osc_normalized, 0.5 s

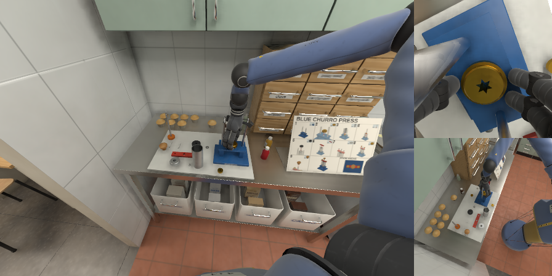R 657 -301 121, -1 0 -100, -66 75 0, 57, tips 0 -40 177, 15 40 178, -15 39 178. Base. Head -14 40. Camera 139 -27 633, 74 -18 -65, -24 -97 0

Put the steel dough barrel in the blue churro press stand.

[0.002, -0.002, 0.424, 0.000, 0.000, 0.000, 0.17, 0.000, -0.010, 0.000, 0.000, 0.003, 0.003, 0.000, 0.007, 0.000, 0.000, 0.000, 0.000, 0.000, 0.000]
